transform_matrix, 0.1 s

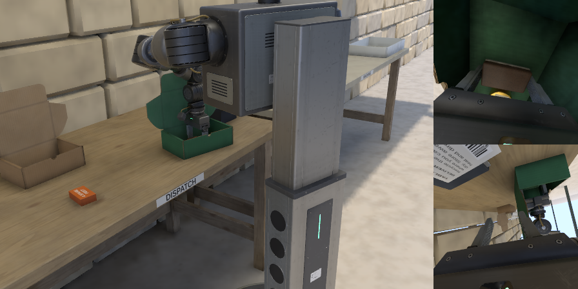R 621 -232 170, -3 87 -50, -100 -3 0, 56. L 484 -23 18, 0 0 -100, 100 4 0, 90. Base. Camera -861 831 645, 76 -53 -37, -58 -81 -3
right matrix: 0.017 -0.999 -0.029 0.621 -0.498 -0.034 0.867 -0.232 -0.867 0.000 -0.498 0.170; gripper: 0.056
left matrix: -0.036 0.999 0.003 0.484 0.999 0.036 -0.003 -0.023 -0.003 0.003 -1.000 0.018; gripper: 0.090
base: 0.000 0.000 0.000

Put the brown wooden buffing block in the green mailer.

right matrix: 0.017 -0.999 -0.029 0.621 -0.498 -0.034 0.866 -0.232 -0.867 0.000 -0.498 0.170
left gripper: 0.103
